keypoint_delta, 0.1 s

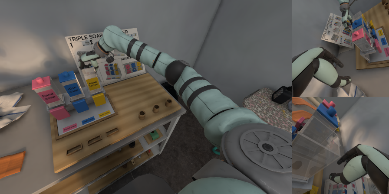R -243 343 452, -19 98 -2, -98 -19 -9, 16, tips 13 19 105, 13 60 106, 5 36 62. L -490 220 228, -1 100 1, -39 0 -92, 17, tips 13 -19 104, 13 -59 106, 6 -37 62. Base. Head -31 41. Camera 1368, 5 74 67, 100 -7 0

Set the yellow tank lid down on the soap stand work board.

R506548513499501501491497496t500500500i500500500m500500500 L500500500502500504498500496t500500500i500500500m500500500
